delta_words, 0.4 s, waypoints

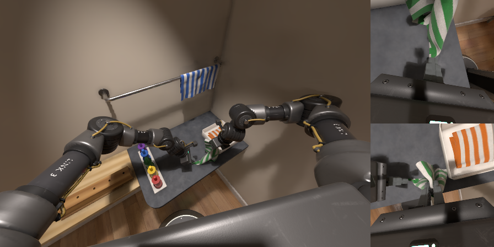R 165 607 369, -16 95 28, 87 0 49, 8. L 47 719 333, 49 87 6, 10 0 -99, 0. Base. Head -11 49. Camera 772, 0 75 66, 100 0 0

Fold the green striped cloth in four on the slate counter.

R left 12 up 19 away 12 ccw 3 close 4 L left 7 up 12 away 4 ccw 1 tipright 1 open 15 B500500500
